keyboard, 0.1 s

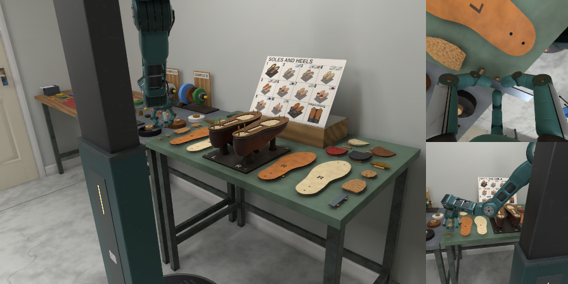R -262 483 1522, 1 100 2, -69 2 -72, 20, tips 0 -19 136, 14 8 136, -17 10 137. Base. Camera 553, -2 35 94, 100 6 0

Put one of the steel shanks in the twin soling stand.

> d22 r10 s4 e1 x15 middle 1 0 -1
